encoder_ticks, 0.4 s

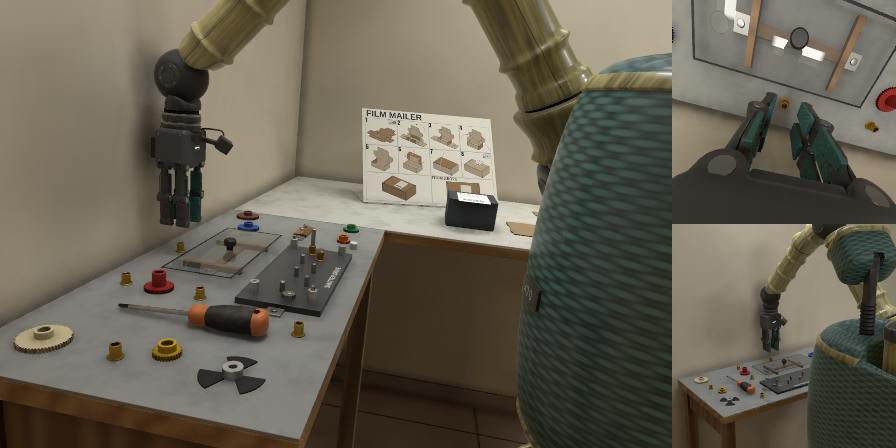R joints 148 -4 -5 104 8 -45 -1, 737 -230 71, 0 -1 -100, 11 99 -1, 30. Torso joints 450. Base. Camera 405 589 293, 7 -97 -25, -99 -9 9
3731,1998,1996,3228,2142,1538,2034,30,450,0,0,2048

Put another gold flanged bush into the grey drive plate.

3706,2000,1998,3235,2143,1571,2034,22,450,0,0,2048
